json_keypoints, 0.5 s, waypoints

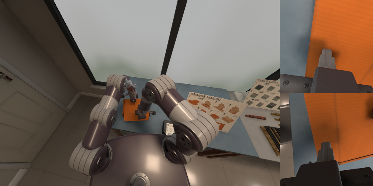R 338 -37 136, 20 10 -97, 98 0 20, 0. L 506 10 93, 3 -1 -100, -100 0 -3, 0. Base. Camera 15 -7 877, 60 -6 -80, -9 -100 0
{"right": {"points": [314.6, -49.7, 252.8, 328.7, -37.2, 133.8, 348.3, -37.3, 137.8]}, "left": {"points": [502.0, 10.9, 213.2, 495.6, 9.9, 93.0, 515.6, 9.9, 93.6]}, "base": [0.0, 0.0, 0.000]}

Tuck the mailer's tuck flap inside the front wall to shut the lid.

{"right": {"points": [314.1, -22.1, 233.6, 328.3, -6.7, 115.0, 347.9, -7.0, 119.0]}, "left": {"points": [501.7, 12.5, 207.5, 495.0, 11.3, 87.3, 515.0, 11.2, 87.8]}}
